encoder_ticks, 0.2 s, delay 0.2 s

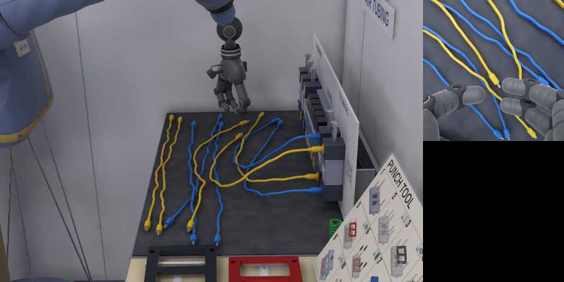R joints 114 8 -121 99 -59 17 59, 747 88 96, 4 2 -100, -51 86 0, 21, tips 0 -23 158, 15 21 160, -15 21 160. Torso joints 648. Base. Camera 773 -1792 821, -5 91 -40, 100 4 -3
3345,2140,673,3174,1380,2241,2724,21,0,-23,158,15,21,160,-15,21,160,648,0,0,2048

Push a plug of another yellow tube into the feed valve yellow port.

3330,2075,661,3111,1403,2261,2559,21,0,-22,158,15,21,160,-15,21,160,648,0,0,2048
